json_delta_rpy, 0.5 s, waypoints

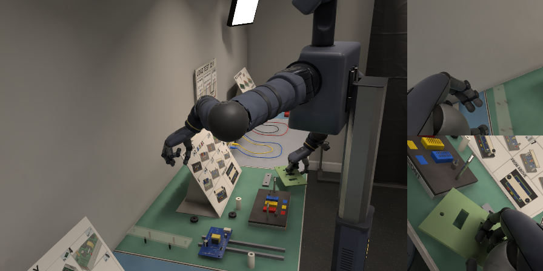R 173 -213 46, 0 0 -100, 77 63 0, 16, tips 18 25 107, 18 66 108, 6 45 63, -10 43 56, -22 41 51. L 409 357 312, 0 0 -100, -88 -48 0, 26, tips 15 -26 124, 23 -68 125, 6 -68 125, -10 -40 66, -21 -39 60. Base. Camera -250 1221 822, 50 -78 -36, -85 -53 -5

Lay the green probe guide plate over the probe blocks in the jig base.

{"right": {"position": {"x": 0.8, "y": 2.5, "z": 42.4}, "rotation": {"roll": 0.0, "pitch": -0.3, "yaw": 34.5}, "grip": 0.01, "thumb": {"thumb_x": 0.8, "thumb_y": 14.3, "thumb_z": -6.3}, "index": {"index_x": 2.6, "index_y": -15.0, "index_z": -7.9}, "middle": {"middle_x": 0.0, "middle_y": -0.8, "middle_z": 0.6}, "ring": {"ring_x": -0.3, "ring_y": -0.5, "ring_z": 0.2}, "little": {"little_x": 0.6, "little_y": -0.4, "little_z": 0.2}}, "left": {"position": {"x": -0.3, "y": 0.4, "z": -0.2}, "thumb": {"thumb_x": 0.1, "thumb_y": 0.2, "thumb_z": 0.0}, "ring": {"ring_x": -0.1, "ring_y": 0.4, "ring_z": -0.1}, "little": {"little_x": 0.2, "little_y": 0.0, "little_z": 0.0}}, "base": {"forward": -0.1, "left": 0.0, "turn_left": 0.0}}
